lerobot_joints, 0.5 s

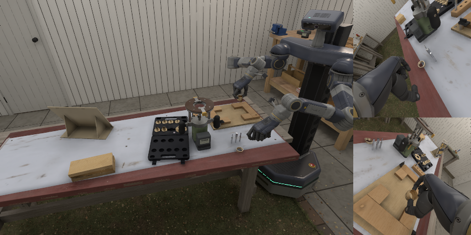R joints 37 89 -73 110 56 -95 71, 496 -120 120, 4 0 -100, 100 -9 4, 14, tips 17 26 107, 18 66 108, 7 45 63, -10 42 56, -22 41 51. L joints 35 78 -62 66 63 -72 7, 666 208 82, 2 -1 -100, -95 31 -2, 28, tips 16 -17 107, 16 -77 107, 6 -43 75, -10 -40 66, -21 -39 60. Torso joints 411. Base. Camera 1374 750 774, -37 -75 -55, -88 47 -6
{"right_j1.pos": 37.1, "right_j2.pos": 89.0, "right_j3.pos": -73.0, "right_j4.pos": 110.1, "right_j5.pos": 56.1, "right_j6.pos": -95.3, "right_j7.pos": 71.0, "right_grip.pos": 15, "right_thumb_x.pos": 17.4, "right_thumb_y.pos": 26.0, "right_thumb_z.pos": 106.8, "right_index_x.pos": 18.3, "right_index_y.pos": 66.0, "right_index_z.pos": 107.7, "right_middle_x.pos": 6.6, "right_middle_y.pos": 45.0, "right_middle_z.pos": 62.8, "right_ring_x.pos": -10.0, "right_ring_y.pos": 42.1, "right_ring_z.pos": 56.2, "right_little_x.pos": -21.6, "right_little_y.pos": 41.4, "right_little_z.pos": 51.0, "left_j1.pos": 35.0, "left_j2.pos": 78.3, "left_j3.pos": -62.5, "left_j4.pos": 66.3, "left_j5.pos": 62.8, "left_j6.pos": -71.5, "left_j7.pos": 6.6, "left_grip.pos": 30, "left_thumb_x.pos": 16.2, "left_thumb_y.pos": -16.8, "left_thumb_z.pos": 106.6, "left_index_x.pos": 16.2, "left_index_y.pos": -77.0, "left_index_z.pos": 107.5, "left_middle_x.pos": 6.3, "left_middle_y.pos": -43.4, "left_middle_z.pos": 74.5, "left_ring_x.pos": -9.9, "left_ring_y.pos": -40.3, "left_ring_z.pos": 66.0, "left_little_x.pos": -21.4, "left_little_y.pos": -39.0, "left_little_z.pos": 59.6, "t1.pos": 411.0, "forward.pos": 0.0, "left.pos": 0.0, "turn_left.pos": 0.0}

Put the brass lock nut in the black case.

{"right_j1.pos": 36.9, "right_j2.pos": 89.0, "right_j3.pos": -73.0, "right_j4.pos": 110.1, "right_j5.pos": 56.1, "right_j6.pos": -95.6, "right_j7.pos": 71.2, "right_grip.pos": 0, "right_thumb_x.pos": 17.9, "right_thumb_y.pos": 34.2, "right_thumb_z.pos": 103.2, "right_index_x.pos": 19.7, "right_index_y.pos": 55.7, "right_index_z.pos": 103.2, "right_middle_x.pos": 6.6, "right_middle_y.pos": 45.0, "right_middle_z.pos": 62.8, "right_ring_x.pos": -10.5, "right_ring_y.pos": 41.6, "right_ring_z.pos": 56.7, "right_little_x.pos": -21.3, "right_little_y.pos": 41.4, "right_little_z.pos": 51.0, "left_j1.pos": 20.0, "left_j2.pos": 79.1, "left_j3.pos": -60.6, "left_j4.pos": 41.5, "left_j5.pos": 65.7, "left_j6.pos": -61.1, "left_j7.pos": -8.2, "left_grip.pos": 30, "left_thumb_x.pos": 16.3, "left_thumb_y.pos": -16.3, "left_thumb_z.pos": 106.2, "left_index_x.pos": 16.3, "left_index_y.pos": -77.0, "left_index_z.pos": 107.5, "left_middle_x.pos": 6.3, "left_middle_y.pos": -43.4, "left_middle_z.pos": 74.6, "left_ring_x.pos": -10.0, "left_ring_y.pos": -40.6, "left_ring_z.pos": 66.1, "left_little_x.pos": -21.0, "left_little_y.pos": -39.0, "left_little_z.pos": 60.3, "t1.pos": 411.4, "forward.pos": 0.0, "left.pos": 0.0, "turn_left.pos": 0.0}
